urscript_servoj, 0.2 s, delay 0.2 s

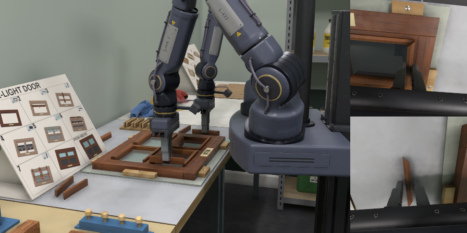R joints 27 28 -11 135 -64 12 37, 265 -343 27, 0 0 -100, 19 98 0, 22. L joints -31 45 -17 121 -16 23 21, 359 93 55, -3 -1 -100, 21 98 -1, 11. Torso joints 571. Base. Camera 200 1331 460, 11 -97 -22, -99 -11 -1
servoj([0.4728, 0.4949, -0.1879, 2.3479, -1.1144, 0.2095, 0.6511]) # right
rq_move(204) # right
servoj([-0.5379, 0.7917, -0.2914, 2.1096, -0.2817, 0.4081, 0.3739]) # left
rq_move(230) # left
set_torso([0.571])
set_base([0.000, 0.000, 0.0000])

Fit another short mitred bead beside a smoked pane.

servoj([0.4646, 0.5114, -0.2036, 2.3426, -1.1296, 0.1959, 0.6661]) # right
rq_move(255) # right
servoj([-0.5380, 0.8006, -0.2865, 2.1017, -0.2772, 0.4175, 0.3759]) # left
rq_move(255) # left
set_base([0.000, 0.000, -0.0001])
